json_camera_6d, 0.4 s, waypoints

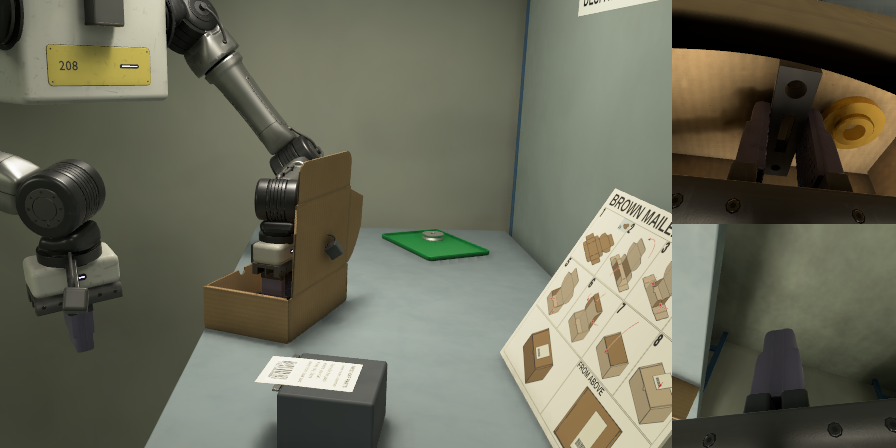R -303 133 839, -1 93 36, -84 18 -50, 0. L -101 127 1245, -2 98 22, -41 19 -89, 24. Base. Camera 1253, 2 -98 -22
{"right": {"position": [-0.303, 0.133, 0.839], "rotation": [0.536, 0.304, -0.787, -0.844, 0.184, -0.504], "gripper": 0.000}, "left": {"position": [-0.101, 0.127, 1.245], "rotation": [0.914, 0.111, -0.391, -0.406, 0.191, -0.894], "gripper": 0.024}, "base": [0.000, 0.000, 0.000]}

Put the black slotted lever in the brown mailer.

{"right": {"position": [-0.303, 0.133, 0.839], "rotation": [0.536, 0.304, -0.788, -0.844, 0.184, -0.504], "gripper": 0.000}, "left": {"position": [-0.101, 0.142, 1.248], "rotation": [0.913, 0.110, -0.392, -0.407, 0.189, -0.894], "gripper": 0.039}, "base": [0.000, 0.000, 0.000]}
